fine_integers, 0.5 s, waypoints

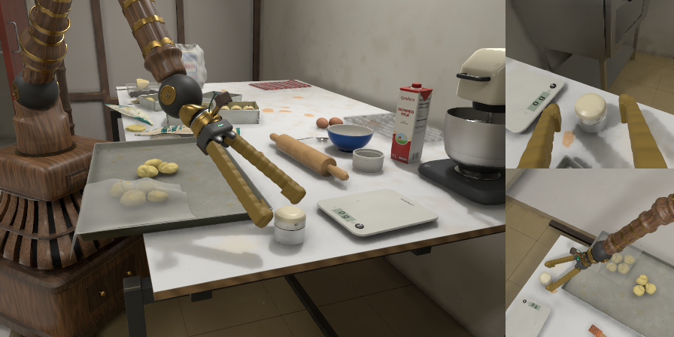R 1098 -302 67, 81 -13 -57, -16 -99 0, 105. Camera 1364 -984 418, -41 84 -35, 90 44 1
109823,-30239,6683,27157,-2168,14116,10452

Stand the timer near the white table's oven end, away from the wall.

112184,-30648,5139,27072,-2178,14203,7952
